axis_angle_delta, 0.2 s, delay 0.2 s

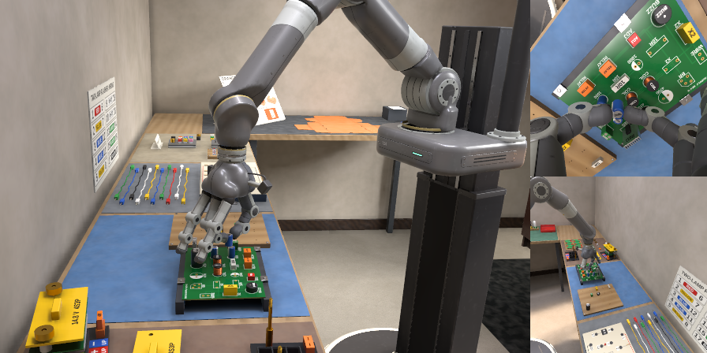R 658 71 76, 3 1 -100, 92 40 3, 12, tips 0 -20 158, 30 110 169, 0 16 160, -30 106 171. Base. Camera 1043 994 518, -43 -85 -29, -90 44 3

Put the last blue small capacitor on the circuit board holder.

position: 0.7 5.2 -1.7; rotation: 0.01 0.00 1.00 28.0; gripper: 0.0; thumb: 0.0 0.2 -0.1; index: 0.0 0.1 0.0; middle: 0.0 -0.3 -0.1; ring: 0.0 0.0 0.0
base: 0.0 0.0 0.0
